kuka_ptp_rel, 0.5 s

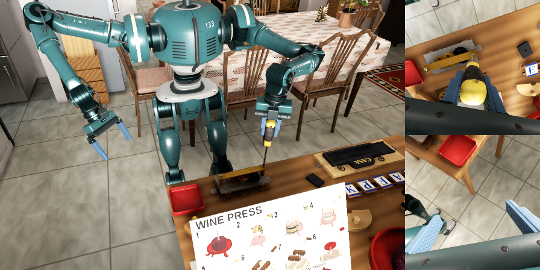R joints 3 112 -40 127 -70 20 -35, 338 -351 178, 36 36 -86, 71 -70 0, 110. L joints 77 36 -73 94 80 -100 26, 490 160 242, 1 0 -100, 51 86 0, 32. Torso joints 438. Base. Camera 1154 -261 816, -76 21 -61, 28 96 -1

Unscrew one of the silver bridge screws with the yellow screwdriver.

R: PTP_REL {A1 0.07, A2 0.04, A3 0.01, A4 0.02, A5 0.06, A6 0.06, A7 -0.01}
L: PTP_REL {A1 -2.46, A2 -0.96, A3 3.63, A4 -0.55, A5 -2.02, A6 -2.42, A7 47.95}
L: GRIP(0.2)
